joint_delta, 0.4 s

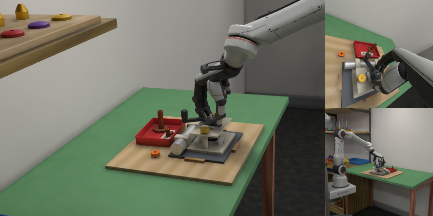R joints -8 -3 119 -52 46 51, 591 -4 109, 1 -5 -100, 87 -50 4, 47, tips 21 32 177, 34 101 178, 9 99 177, -14 58 83, -31 58 75. Torso joints 324. Base. Camera -66 1254 659, 52 -78 -34, -84 -53 -6

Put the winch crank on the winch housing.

R500495492508512483505t500499500i500501500m500507501r500499508l500499507 B500500500
